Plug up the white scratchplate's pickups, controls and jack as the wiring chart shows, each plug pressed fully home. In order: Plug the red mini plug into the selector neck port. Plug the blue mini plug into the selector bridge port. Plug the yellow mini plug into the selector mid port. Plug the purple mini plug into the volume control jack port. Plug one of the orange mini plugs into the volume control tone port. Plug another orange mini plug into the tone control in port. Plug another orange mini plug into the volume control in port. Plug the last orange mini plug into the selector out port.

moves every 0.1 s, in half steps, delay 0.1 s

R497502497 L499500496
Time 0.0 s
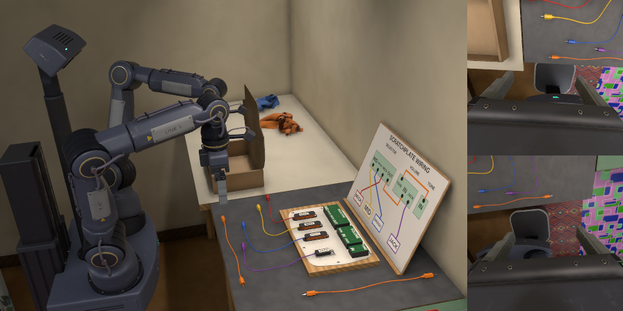C526 R479669540500600500512500401110e408620506 L476689631500600500512500401110e404620656

R499496496 L498496499
R499484496e504484501 L498484499e495484504
R499468498e504466501 L499468498e495466504
R497454497e502454501 L499452496e497454503
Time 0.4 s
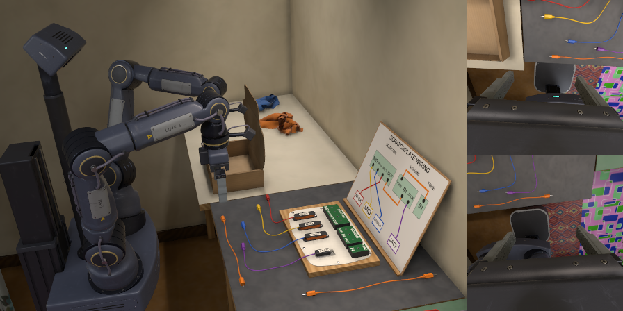C526 R479667540500600500512500401110e409620506 L476687631500600500512500401110e404619656

R497448497e505454503 L499446496e495454504
R497448497e504456501 L498448499e495454504
R499454498e504456501 L499454498e495456504
R499458496e505456503 L499458496e495456504
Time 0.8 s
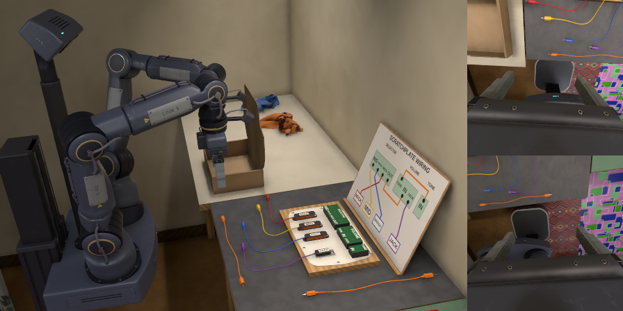C526 R479656540500600500512500401110e409610506 L476676631500600500512500401110e403610656

R499456498e503456503 L499454496e495456504
R497460497e502456501 L497458497e495456504
R497466497e502458499 L498464499e495456504
R499476496e502460499 L499474498e497460505
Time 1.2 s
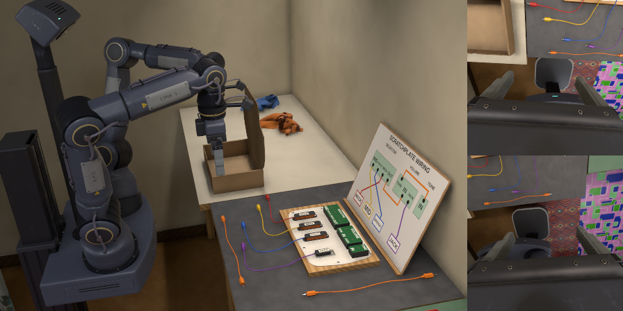C526 R479647540500600500512500401110e409601506 L476667631500600500512500401110e403601656

R499488496
hold
L497500497
hold
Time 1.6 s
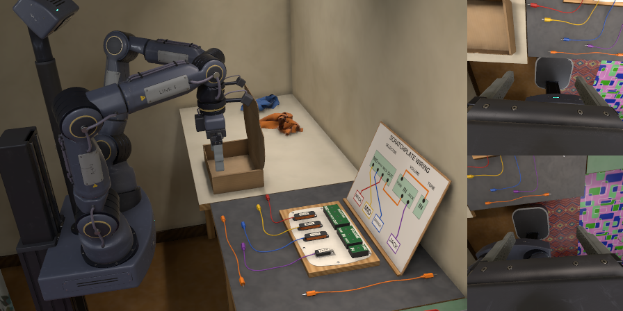C526 R479645540500600500512500401110e408596506 L477665631500600500512500401110e404596656

hold
B501499500
B505493501
B512482502
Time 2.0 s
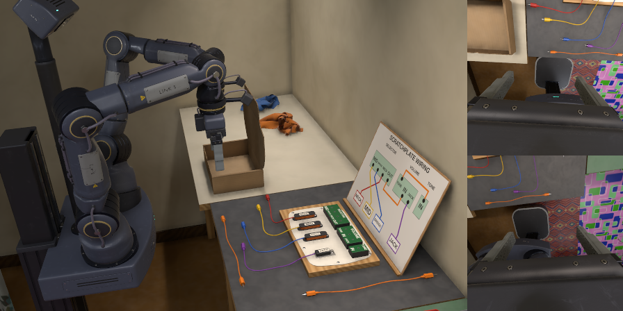C526 R479645540500600500512500401110e408596506 L477665631500600500512500401110e404596656

B520470503
B527459504
B532452505
B535448505
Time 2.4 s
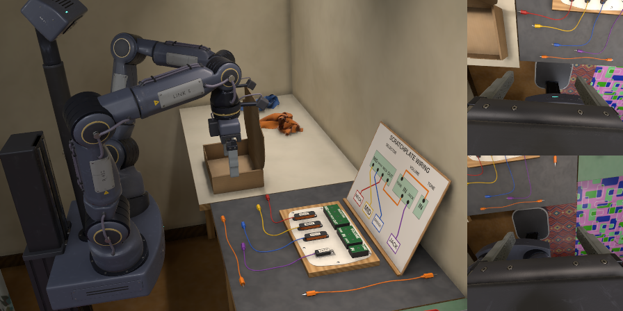C526 R490645528500600500513500401110e417596496 L486665619500600500513500401110e412596646

B536447505
B535449505
B531454505
B525460504
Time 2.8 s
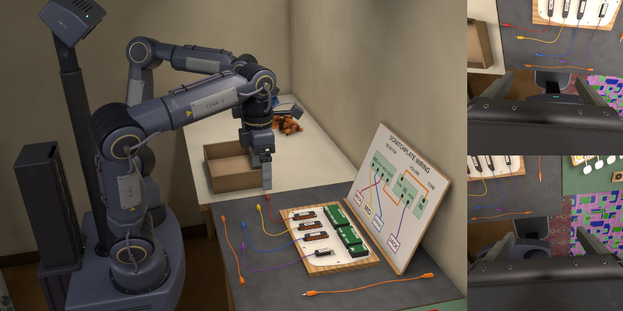C526 R508645510500600500514500401110e436596478 L503664601500600500515500401110e428596628

B518472503
B510485502
hold
hold
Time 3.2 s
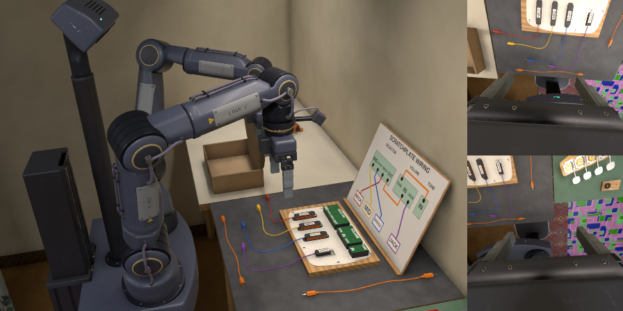C526 R516645502500600500515500401110e447596467 L511665593500600500516500401110e436596617

hold
R500502500
hold
hold
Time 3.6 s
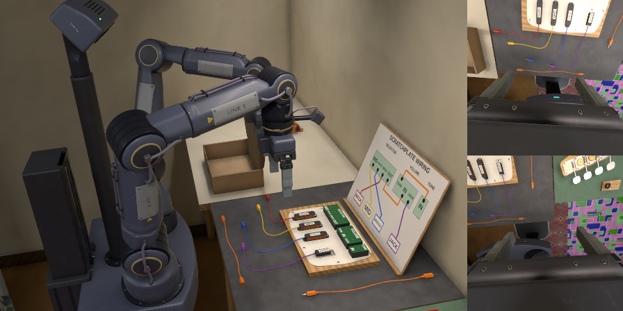C526 R516645503500600500515500401110e447596467 L510664594500600500516500401110e436596617

R499504502 L497502503
R498512515501506502500 L487512514
R497522532499512504493 L475522528499500498500
R497534555498518509500 L457534547
R497546571499524513486 L445542563501500496500
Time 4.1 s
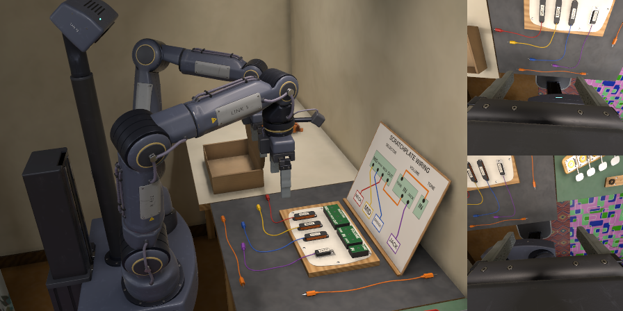C526 R516648507498600500510500400110e449596468 L507667598501600500516500401110e433596619

R498558590500530515500 L434554577
R497566602500536516486 L425562587501500496500
R496572611503538518500 L418566593501500496500
R496574613505540517493 L416566594501500496500
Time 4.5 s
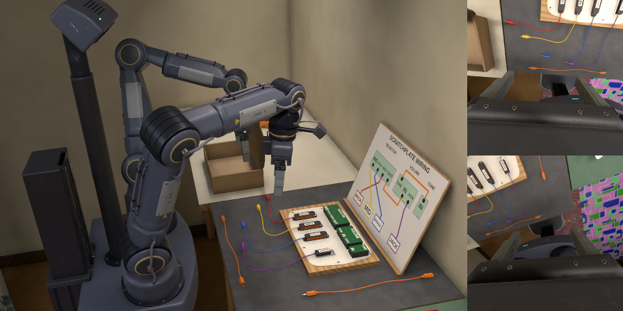C526 R516660527487599501487499401089e462598474 L493679614504600500515500401110e419596622

R498572611507540517500 L419564589501500496500
R498572613507540517493 L423562588503500495500
R498572613509540516500 L432554577
R498574613511540516492 L445544563501500498500
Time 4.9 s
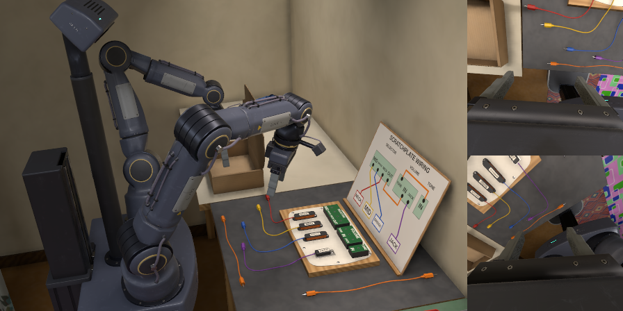C526 R515675550476596510460499408075e476603486 L477692633507600501515500401110e406596622

R498574613510540514500 L460532544501500498500
R499574616512540513493 L471522531
R499574616514540513500 L484514517
R499576616516542514493e544546552
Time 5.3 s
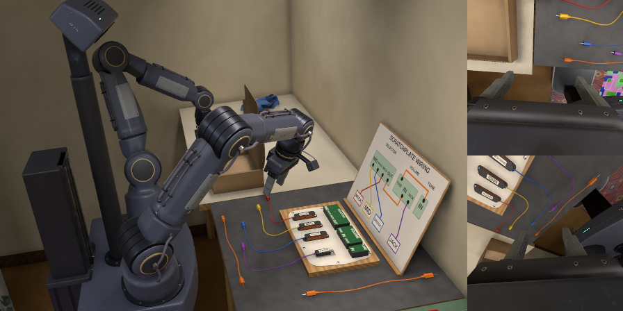C526 R515690574470592524436499423060e487610498 L469698642509600501515500401110e403597620

R499572616516542512500e539546551
R499572615517540510493
R501572614517540508500
R501574614519542507493
